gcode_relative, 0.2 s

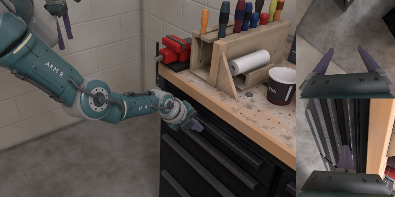R 512 -192 52, 69 4 -72, 71 -21 67, 0. L 298 302 216, 6 -5 -100, -63 -78 0, 80. Camera -11 -708 652, 45 69 -56, 83 -55 -1

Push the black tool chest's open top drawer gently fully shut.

T1 G91 G1 X4.3 Y-0.1 Z-0.6 A0.0 B0.0 C0.0 S0.3
